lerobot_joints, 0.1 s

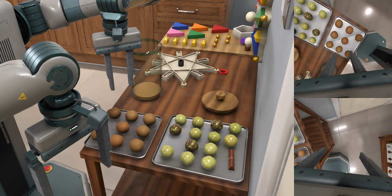R joints 101 41 -86 100 100 -99 76, 605 -221 166, 0 0 -100, -27 -96 0, 128. L joints 100 35 -80 118 105 -100 39, 494 136 168, -1 0 -100, -72 -69 1, 47. Torso joints 580. Base. Camera 925 -511 636, -39 73 -56, 90 44 -5
{"right_j1.pos": 101.5, "right_j2.pos": 40.5, "right_j3.pos": -86.3, "right_j4.pos": 100.0, "right_j5.pos": 100.3, "right_j6.pos": -99.4, "right_j7.pos": 76.5, "right_grip.pos": 100, "left_j1.pos": 99.9, "left_j2.pos": 35.4, "left_j3.pos": -80.2, "left_j4.pos": 118.4, "left_j5.pos": 105.1, "left_j6.pos": -99.9, "left_j7.pos": 38.6, "left_grip.pos": 37, "t1.pos": 580.4, "forward.pos": 0.0, "left.pos": 0.0, "turn_left.pos": 0.0}

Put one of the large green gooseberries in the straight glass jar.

{"right_j1.pos": 101.5, "right_j2.pos": 40.5, "right_j3.pos": -86.3, "right_j4.pos": 99.9, "right_j5.pos": 100.4, "right_j6.pos": -99.4, "right_j7.pos": 76.5, "right_grip.pos": 100, "left_j1.pos": 98.0, "left_j2.pos": 31.8, "left_j3.pos": -81.8, "left_j4.pos": 110.2, "left_j5.pos": 100.6, "left_j6.pos": -99.2, "left_j7.pos": 21.8, "left_grip.pos": 37, "t1.pos": 580.1, "forward.pos": 0.0, "left.pos": 0.2, "turn_left.pos": 0.0}
